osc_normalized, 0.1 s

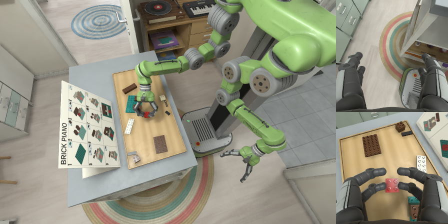R 544 40 77, 20 61 -77, 95 -32 0, 20, tips 18 -18 131, 18 18 130, -18 20 132, -18 -20 132. L 168 421 -10, 52 16 -84, 27 -96 -2, 126, tips 18 74 147, 18 -74 147, -18 -74 147, -18 74 147. Base. Camera 547 442 835, -15 -46 -88, -96 29 1

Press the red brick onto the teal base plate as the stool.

[0.083, -0.120, 0.003, -0.008, 0.005, -0.011, 0.68, 0.000, 0.000, 0.000, 0.000, 0.000, 0.000, 0.000, 0.000, 0.000, 0.000, 0.007, -0.008, 0.000, 0.000, 0.000, 0.000, 0.000, 0.000, -1.00, 0.000, 0.000, 0.000, 0.000, 0.000, 0.000, 0.000, 0.000, 0.000, 0.000, 0.000, 0.000, 0.000, 0.000, 0.000]
